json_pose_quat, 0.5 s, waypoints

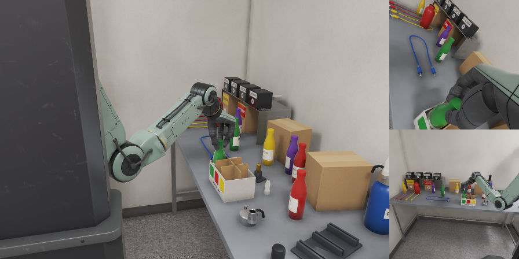R 439 -486 168, 4 -5 -100, 63 -78 6, 15, tips 19 39 148, 31 72 150, 7 74 149, -14 51 68. Base. Camera -533 -154 590, 92 -22 -33, -23 -97 0
{"arm": {"position": [0.439, -0.486, 0.168], "rotation": [0.028, 0.943, 0.332, 0.010], "gripper": 0.015, "thumb": [0.019, 0.039, 0.148], "index": [0.031, 0.072, 0.150], "middle": [0.007, 0.074, 0.149], "ring": [-0.014, 0.051, 0.068]}, "base": [0.000, 0.000, 0.000]}

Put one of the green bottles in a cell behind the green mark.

{"arm": {"position": [0.438, -0.486, 0.165], "rotation": [0.029, 0.943, 0.332, 0.010], "gripper": 0.000, "thumb": [0.022, 0.064, 0.140], "index": [0.028, 0.058, 0.145], "middle": [0.007, 0.064, 0.145]}}
